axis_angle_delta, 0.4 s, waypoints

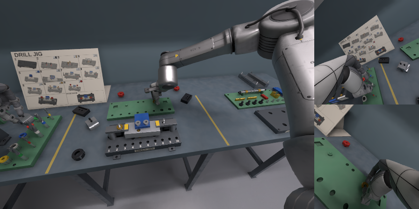R 657 -82 32, 3 1 -100, 98 17 4, 6, tips 17 35 122, 18 66 124, 7 47 73, -11 43 65. L 462 380 192, 0 0 -100, -97 -23 0, 6, tips 16 -34 134, 17 -67 135, 7 -47 80, -11 -43 71. Base. Head -9 41. Camera 138 -12 464, 74 -12 -66, -16 -99 0

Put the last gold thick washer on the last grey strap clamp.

right position: -4.8 -0.1 3.5; rotation: -0.01 0.02 1.00 6.9; gripper: 0.4; thumb: 0.0 0.1 -0.1; index: 0.1 -0.3 -0.1; middle: 0.0 0.0 -0.1; ring: 0.0 0.2 -0.2
left position: 0.0 0.0 0.0; gripper: 0.6; thumb: 0.0 0.0 -0.1; index: 0.0 0.0 0.0; middle: 0.0 0.0 0.0; ring: 0.0 0.0 0.0
base: 0.0 0.0 0.0
head: 0.2 0.0
